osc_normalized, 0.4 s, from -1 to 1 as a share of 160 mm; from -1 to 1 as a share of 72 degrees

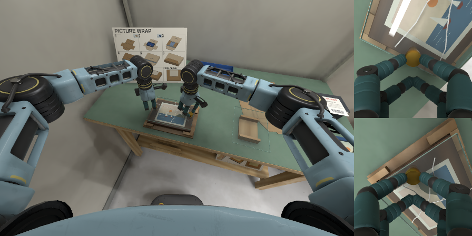R 523 -54 67, 0 0 -100, -67 74 0, 16, tips 18 -16 130, 19 16 130, -19 5 126, -19 -5 126. L 551 134 67, 0 0 -100, -97 -25 0, 16, tips 19 16 130, 19 -16 131, -19 -4 126, -19 5 126. Base. Head 0 55. Camera 127 1 575, 57 0 -82, 0 -100 0

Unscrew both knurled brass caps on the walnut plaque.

[-0.097, 0.017, 0.000, 0.001, 0.001, 0.695, 0.98, 0.000, 0.000, 0.000, -0.006, -0.004, -0.011, 0.000, 0.000, 0.000, 0.000, 0.000, 0.000, -0.058, -0.079, 0.004, 0.002, -0.003, 0.699, 0.98, 0.000, 0.000, 0.000, 0.006, 0.005, -0.006, 0.000, 0.000, 0.000, 0.000, 0.000, 0.000, 0.000, 0.000, 0.000, 0.000, 0.000]
